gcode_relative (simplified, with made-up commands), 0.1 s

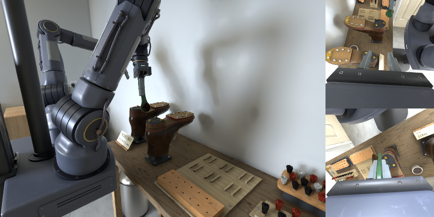R 350 -41 340, -12 -22 -97, 34 91 -24, 10. L 400 229 388, -1 -71 -71, -100 1 0, 42. Base. Camera -43 -671 473, 61 75 -27, 78 -63 0

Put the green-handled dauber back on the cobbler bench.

T1 G91 G1 X0.9 Y0.0 Z0.6 A-1.0 B0.8 C-6.9 S0.0
